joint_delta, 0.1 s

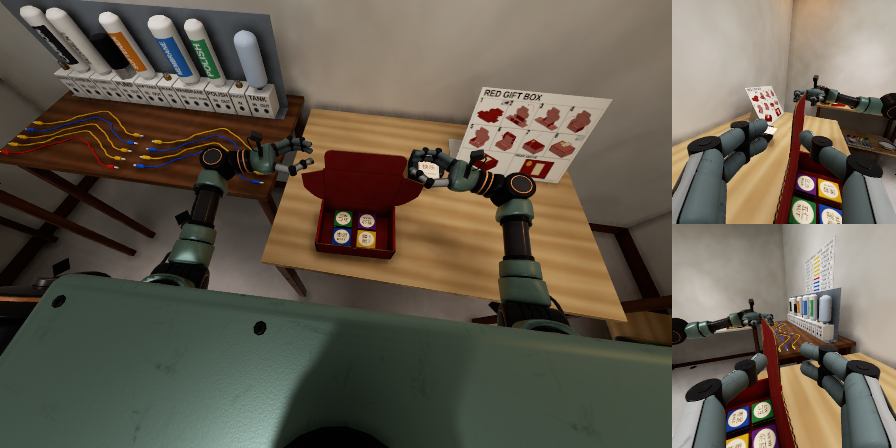R joints 15 22 84 109 -77 11, 553 -156 286, 26 96 0, 96 -26 -3, 35, tips 0 -27 146, 12 26 146, -12 26 146. L joints 14 20 85 107 -77 12, 552 137 286, 26 -97 0, -97 -26 3, 34, tips 0 25 145, 12 -26 146, -12 -26 146. Torso joints 756. Base. Camera 118 7 738, 46 5 -89, 12 -99 0

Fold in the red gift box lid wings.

R501500498500499499501t500500500i500500500m500500500 L500499500499501499502t500503501i500499500m500500501 B500500500
